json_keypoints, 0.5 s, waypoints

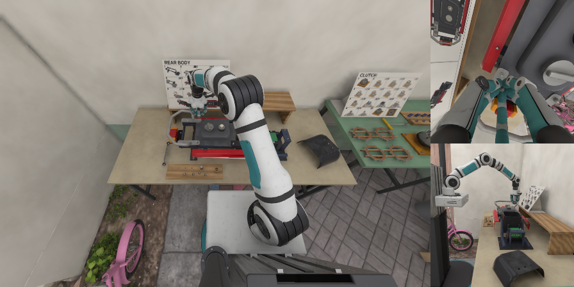R 668 294 240, 3 5 -100, -89 47 0, 7, tips 0 -12 147, 11 -4 147, 7 9 146, -7 9 147, -11 -4 146. Base. Head 0 57. Camera 13 189 906, 54 0 -84, 0 -100 0
{"arm": {"points": [664.2, 287.7, 360.3, 680.0, 287.8, 240.5, 655.8, 300.5, 240.5], "thumb": [0.0, -12.4, 146.8], "index": [11.4, -3.9, 146.7], "middle": [7.1, 8.9, 146.2], "ring": [-7.1, 8.7, 146.6], "little": [-11.2, -4.2, 146.2]}, "base": [0.0, 0.0, 0.000], "head": [0.001, 0.996]}

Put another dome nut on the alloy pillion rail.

{"arm": {"points": [664.6, 288.1, 349.9, 678.1, 290.0, 230.3, 660.3, 299.2, 230.1], "thumb": [0.0, -0.8, 140.4], "index": [-4.6, -0.1, 137.4], "middle": [0.9, -3.0, 138.2], "ring": [1.2, -4.1, 137.6], "little": [2.7, -1.8, 138.2]}, "base": [0.1, 0.0, 0.000]}
